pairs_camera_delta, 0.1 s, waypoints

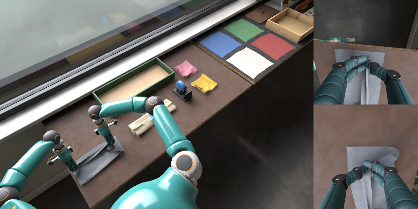R -262 214 1210, 17 75 64, 58 45 -68, 0, tips 0 -4 143, 12 2 144, -12 6 146. L -434 327 1128, 19 74 65, -59 -44 67, 0, tips 0 6 143, 12 -6 145, -12 -7 146. Base. Camera 1119, -2 -60 -80

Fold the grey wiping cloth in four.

R: position x=-1 y=-1 z=+1 rotation rx=+0.7 ry=-0.3 rz=+0.6 thumb thumb_x=+0 thumb_y=+7 thumb_z=-4 index index_x=+0 index_y=-4 index_z=-2 middle middle_x=+0 middle_y=-7 middle_z=-3 | L: position x=-1 y=-1 z=+1 rotation rx=+0.6 ry=-0.3 rz=+0.1 thumb thumb_x=+0 thumb_y=-8 thumb_z=-3 index index_x=+0 index_y=+6 index_z=-3 middle middle_x=+0 middle_y=+8 middle_z=-3 | base forward=+0 left=+0 turn_left=+0.0
